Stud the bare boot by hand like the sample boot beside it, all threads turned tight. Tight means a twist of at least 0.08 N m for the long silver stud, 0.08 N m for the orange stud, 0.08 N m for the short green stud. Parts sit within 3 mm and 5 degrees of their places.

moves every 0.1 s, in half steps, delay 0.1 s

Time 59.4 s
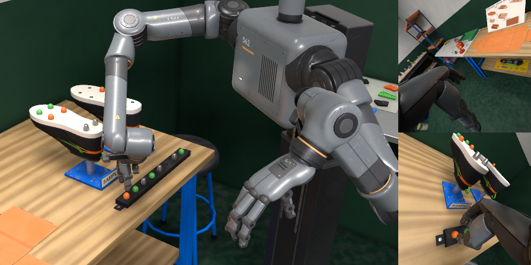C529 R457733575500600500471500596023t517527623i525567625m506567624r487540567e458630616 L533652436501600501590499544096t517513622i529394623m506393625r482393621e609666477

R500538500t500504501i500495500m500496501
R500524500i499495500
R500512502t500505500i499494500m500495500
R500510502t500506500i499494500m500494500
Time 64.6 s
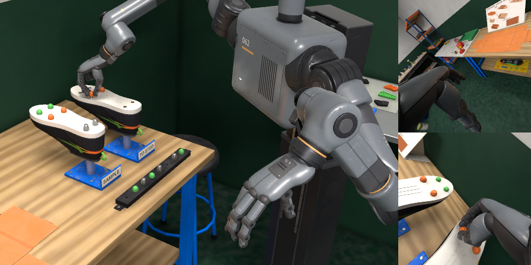C529 R421697658500600500402500520008t517534623i524557625m506560624r486543557e509602694 L533652436501600501590499544096t517513622i529394623m506393625r482393621e609666477

R500508500
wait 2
Rt501508498m500495498
hold
R500504500500506500500t501510497i500495498m500494498
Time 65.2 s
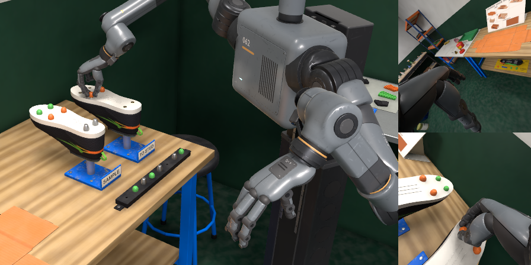C529 R421697658500600500402500521008t517534623i524557625m506560624r486543557e508602694 L533652436500600501590499544096t517513622i529394623m506393625r482393621e609666477

R500504500500542500500t501512497i500494498m500493498
R498504500500580498500
R498504502500606500500i499493498m500493497
R496504502500618500500
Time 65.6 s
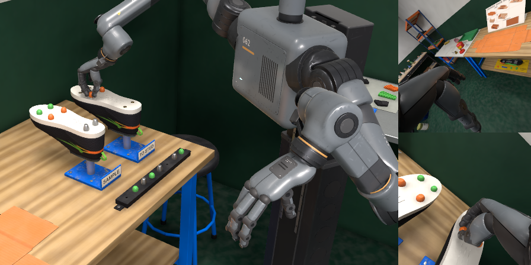C529 R420697658500600499424501565008t516534623i524557625m506560625r486543557e498601690 L533652436500600501590499544096t517513622i529394623m506393625r482393621e609666477

R498504504500622500500
R498504504500620498500e408498429
R500504504502620498500
R500504504502622498500
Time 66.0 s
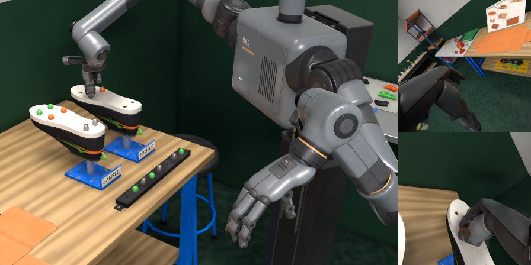C529 R420697659500600499502501600008t516534624i524557625m506559624r486543557e479600676 L533652436500600501590499544096t517513622i529394623m506393625r482393621e609666477

R502504504500622498500
R504504504500622500500
R504506504500622500500e471530471
R504506502498622498500
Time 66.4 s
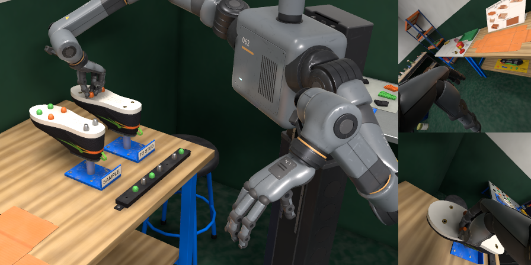C529 R420697659499600500586501551008t516533624i524557625m506559624r486543557e471606668 L533652436500600501590499544096t517513622i529394623m506393625r482393621e609666477

R506504501498620498500
R506506499498622500500
R506506499500622500500
R506506499498620498500
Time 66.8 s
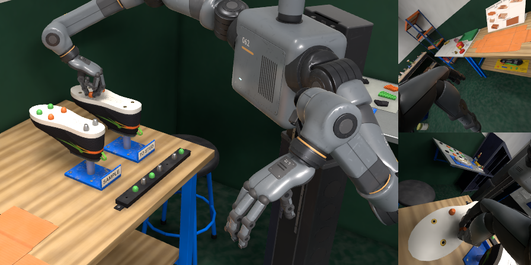C529 R421697660499600501597501476008t516533624i524556625m506559624r486543557e472612671 L532652436500600501590499544096t517513622i529394623m506393625r482393621e609666477

R506506499498620498500
R504506498498620500500e554480553
R504506498498622500500t502513496i500495498
R504504498498620500500t502510497i500496498m500495498
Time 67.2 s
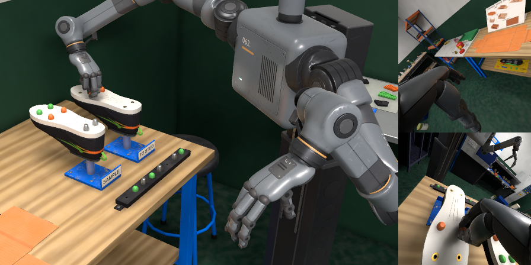C529 R421697659499600501543501410008t516533624i524556624m506559624r486543557e483609682 L533652436500600501590499544096t517513622i529394623m506393625r482393621e609666477

R502504498498616500500t501503499i500499499m500498499
R502500498498594500500t500499500i500501500m500501500
R502498500498520500500t500499500i500501500m500501500
R500498500498442500500t500498500i500502500m500501500
